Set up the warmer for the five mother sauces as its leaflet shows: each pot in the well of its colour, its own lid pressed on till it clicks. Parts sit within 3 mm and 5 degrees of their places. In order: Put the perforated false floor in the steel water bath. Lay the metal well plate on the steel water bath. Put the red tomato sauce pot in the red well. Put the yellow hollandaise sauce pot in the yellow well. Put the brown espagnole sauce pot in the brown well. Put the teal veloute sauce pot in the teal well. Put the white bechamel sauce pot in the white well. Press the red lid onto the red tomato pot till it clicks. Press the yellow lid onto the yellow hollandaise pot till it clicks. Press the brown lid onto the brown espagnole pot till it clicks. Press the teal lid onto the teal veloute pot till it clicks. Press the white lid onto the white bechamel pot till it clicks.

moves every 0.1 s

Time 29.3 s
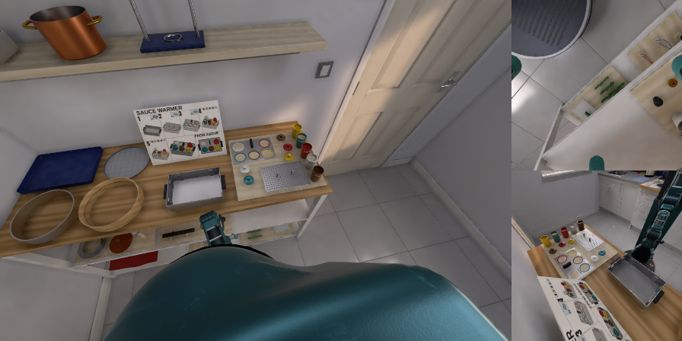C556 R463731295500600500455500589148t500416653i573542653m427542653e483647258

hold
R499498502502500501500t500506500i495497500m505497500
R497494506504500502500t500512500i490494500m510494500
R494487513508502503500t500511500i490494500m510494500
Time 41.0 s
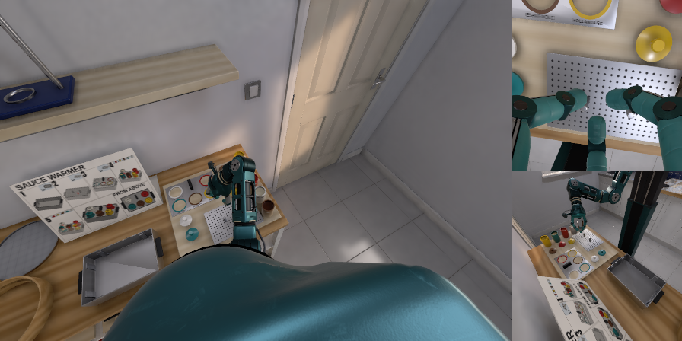C556 R465680339487599502599513502015t500483650i513508649m487508649e491642274

R544523487488514503500t500502500i498499500m502499500
R541523488490513503500t500495503i507504504m493504504
R531518490493508502500t500498501
R520511493497503500500
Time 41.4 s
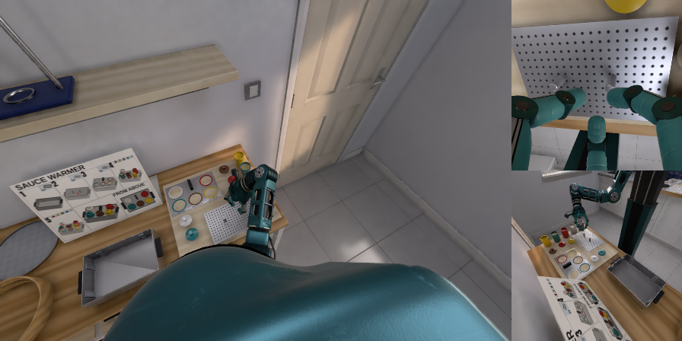C556 R480689334482598492598516485025t500479652i518510652m482510652e497643271

R509505497
R503502499
hold
hold
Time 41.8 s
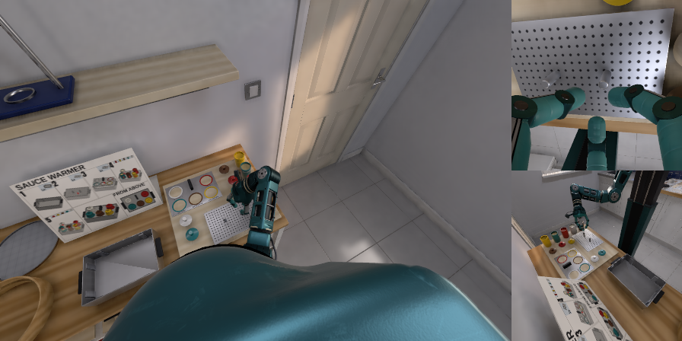C556 R482689333483598492598516485027t500478652i519511653m481511653e498643271

R500508501
R499517502
R499527501
R499532501500499500500
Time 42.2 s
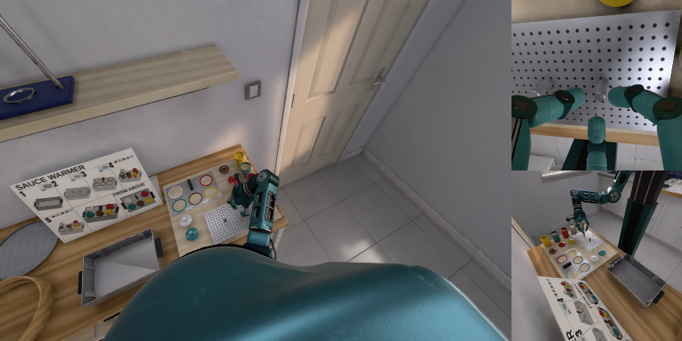C556 R481698333483598491598516485027t500478652i519511653m481511653e497643271

R500529500
R500521501
R500511500
hold
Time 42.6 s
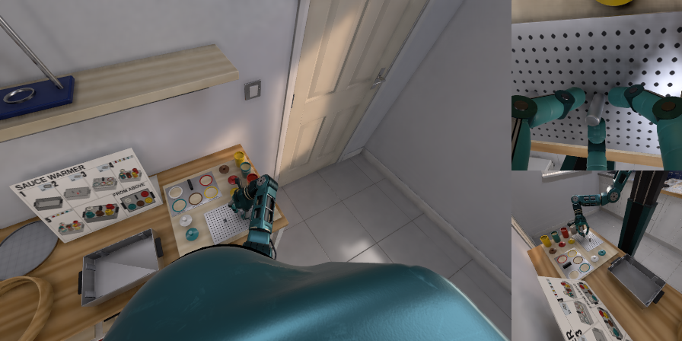C556 R481705334483598491598516486027t500478652i519511653m481511653e498643272

hold
hold
Rt500503500i497498500m503498500
Rt500505500i495497500m505497500
hold
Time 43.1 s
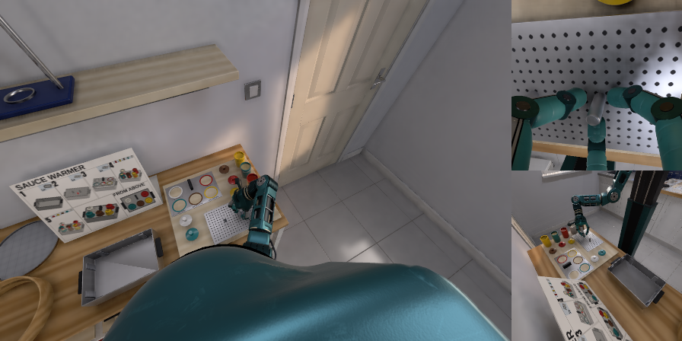C556 R481705334483598492598516486022t500481652i517510653m483510653e498643271

Rt500505500i495497500m505497500
Rt500505500i495497500m505497500
Rt500505500i495497500m505497500
Rt500505500i497498499m505497499
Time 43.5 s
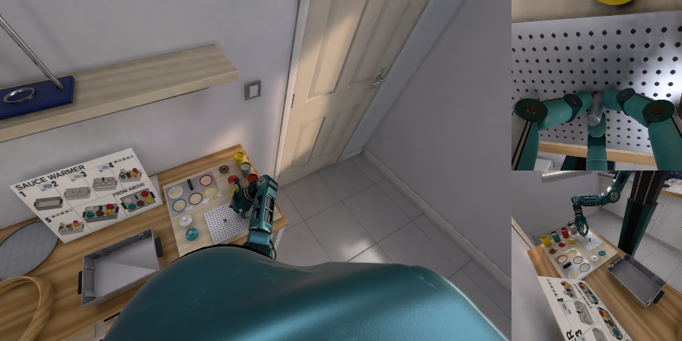C556 R481705334483598492598516486011t500486653i512507653m488507653e498643271

Rt500504498i492496496m507496496
R500500500t500514492i480488487m519489487
Rt500519488i474485481m525486481
hold
Ri476486482m523487483
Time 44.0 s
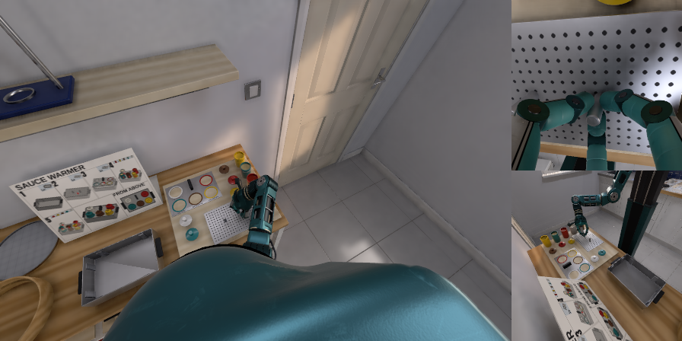C556 R482705333483598491598515486007t500488652i511506652m490506652e498643271

R500498500
R499492498
R497485494
R492475488
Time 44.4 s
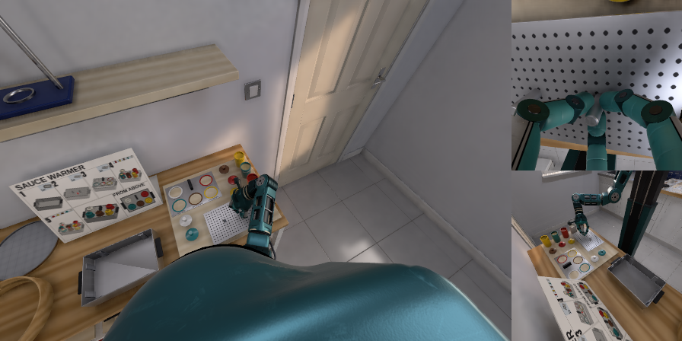C556 R481701332483598492598515486007t500488652i510506652m490506652e497643270

R489467483t500519489i475485482m525486482
R490470484t500521486i472484478m527484478
R493479488t500524484i469482475m530483475
R496490495t500525483i468482473m531482473
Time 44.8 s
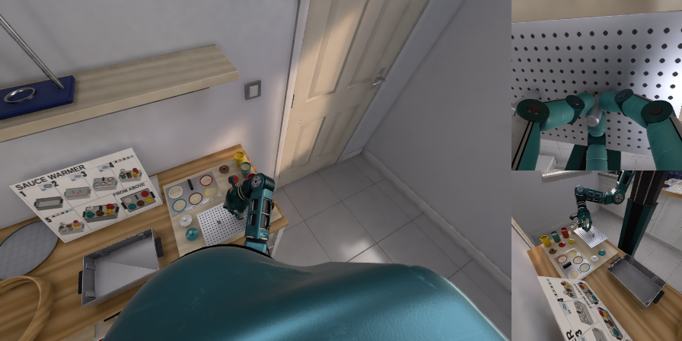C556 R477691326484598492598515486007t500488652i510506652m490506652e496646264

hold
hold
hold
R493498496500500501500
